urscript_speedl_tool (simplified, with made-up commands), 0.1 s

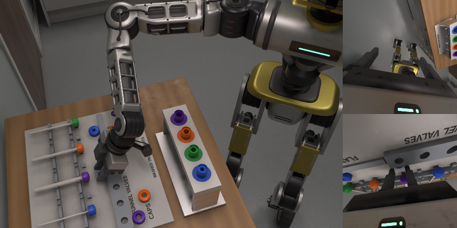R -204 882 486, -47 87 -15, 31 0 -95, 28. L 414 528 417, 0 100 0, -93 0 37, 110. Base. Camera 910, 0 79 62, 100 0 0

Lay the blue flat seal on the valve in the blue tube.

right: speedl(in_tool([0.000, 0.000, 0.000, 0.00, 0.00, 0.00]), a=5)
right: rq_move(190)
left: speedl(in_tool([0.000, 0.000, 0.000, 0.00, 0.00, 0.00]), a=5)
left: rq_move(0)
set_base([0.000, 0.000, 0.00])
